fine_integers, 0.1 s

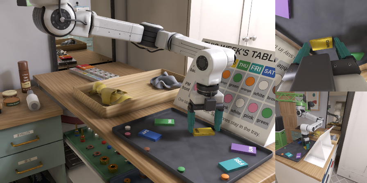R 480 -472 30, 0 0 -100, -59 81 0, 79. Base. Camera -363 -707 464, 81 47 -34, 50 -87 0
48026,-47235,2951,-9744,29851,37,7884,0,0,0

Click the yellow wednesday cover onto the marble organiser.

48065,-47265,1905,-9789,29820,30,7484,-7,1,0
